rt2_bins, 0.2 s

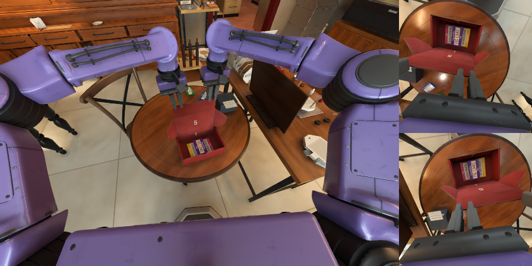R 563 -86 289, -2 5 -100, -25 97 5, 14. L 527 55 289, 1 -5 -100, -25 97 -5, 14. Base. Head -4 55. Camera 124 -5 658, 57 -4 -82, -7 -100 0

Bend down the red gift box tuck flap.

0 114 125 126 128 128 128 218 114 125 126 128 128 128 218 128 128 128 128 128
